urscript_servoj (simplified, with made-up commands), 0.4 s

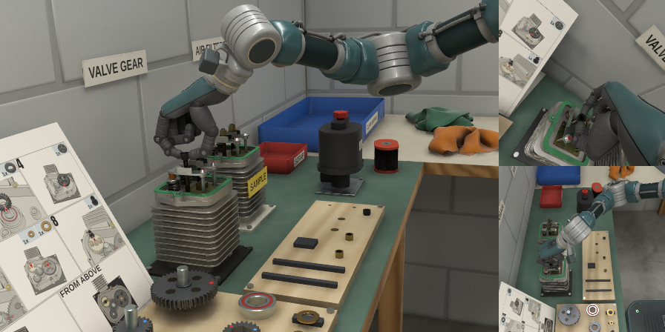R joints 63 27 -65 98 32 -84 60, 616 -15 1004, 5 1 -100, 100 1 5, 3, tips 17 33 107, 19 58 108, 6 44 67, -10 42 60, -22 41 55. Torso joints 756. Base. Camera 176 746 1240, 38 -88 -28, -92 -39 -5
servoj([1.0967, 0.4635, -1.1292, 1.7141, 0.5646, -1.4724, 1.0444])
rq_move(247)
set_thumb([0.017, 0.033, 0.107])
set_index([0.019, 0.058, 0.108])
set_middle([0.006, 0.044, 0.067])
set_ring([-0.010, 0.042, 0.060])
set_little([-0.022, 0.041, 0.055])
set_torso([0.756])
set_base([0.000, 0.000, 0.0000])

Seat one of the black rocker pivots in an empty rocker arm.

servoj([1.0663, 0.4658, -1.1380, 1.7050, 0.5389, -1.4399, 1.0518])
rq_move(254)
set_thumb([0.017, 0.035, 0.106])
set_index([0.019, 0.055, 0.106])
set_little([-0.022, 0.041, 0.054])
